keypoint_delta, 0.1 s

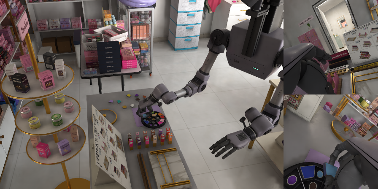R 20 1065 1244, 0 100 0, -100 0 -1, 11, tips 15 27 108, 22 62 109, 5 45 63, -12 43 56, -28 40 51. L 368 880 788, -54 84 -4, 73 50 47, 96, tips 15 12 123, 26 -105 124, 5 -106 125, -16 -106 122, -40 -102 103. Base. Camera 1102, 0 58 81, 100 0 0

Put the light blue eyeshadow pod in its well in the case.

R500508493488500500511500500t501505498i499495498m500499501r500500500l500500500 L500501501500499501500499501 B500500500
